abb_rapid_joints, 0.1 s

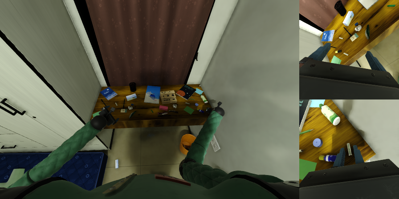R joints 14 -4 41 88 2 -58 -22, 738 -599 38, 59 -24 -77, -37 -93 0, 26. L joints -7 44 -24 129 4 -60 -8, 606 281 211, 76 -6 -65, -56 -57 -60, 110. Torso joints 916. Base. Camera 137 1 912, 65 -1 -76, -1 -100 0
T_ROB_R: MoveAbsJ [13.6,-3.9,40.8,88.0,2.4,-58.2,-22.1], vmax, fine, tool0;
T_ROB_R: g_MoveTo 26.4;
T_ROB_L: MoveAbsJ [-6.6,44.4,-23.8,128.7,4.1,-59.7,-8.4], vmax, fine, tool0;
T_ROB_L: g_MoveTo 110.0;
Set_torso [916.2];
Set_base [0.0,0.0,0.0];

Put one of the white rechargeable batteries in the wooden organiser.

T_ROB_R: MoveAbsJ [14.4,-3.5,40.9,85.4,2.6,-56.5,-22.8], vmax, fine, tool0;
T_ROB_L: MoveAbsJ [-6.5,44.4,-23.8,128.9,4.2,-59.8,-8.4], vmax, fine, tool0;
Set_torso [914.8];
Set_base [-0.1,0.2,0.0];
